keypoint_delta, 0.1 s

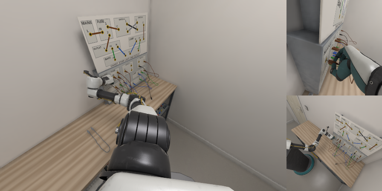R -299 483 676, -20 86 48, 63 -26 73, 0, tips 17 36 106, 19 56 108, 7 45 63, -10 44 56, -22 42 51. Base. Head -84 43. Camera 750, 0 68 73, 100 0 0

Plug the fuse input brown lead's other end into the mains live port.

R498500502499499500499499500t504523485i505478482m500500500r500500500l500500500 B500500500 E501500
